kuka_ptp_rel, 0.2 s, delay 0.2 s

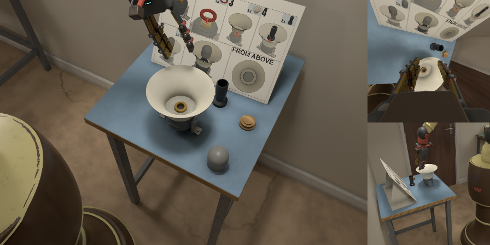R joints 32 -4 51 89 -34 38 -2, 450 -372 224, -2 -40 -92, -6 -92 40, 54. Torso joints 267. Camera -170 -491 795, 56 9 -83, 17 -99 1

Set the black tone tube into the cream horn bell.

PTP_REL {A1 4.59, A2 8.48, A3 -3.67, A4 -6.84, A5 9.21, A6 4.06, A7 -9.15}
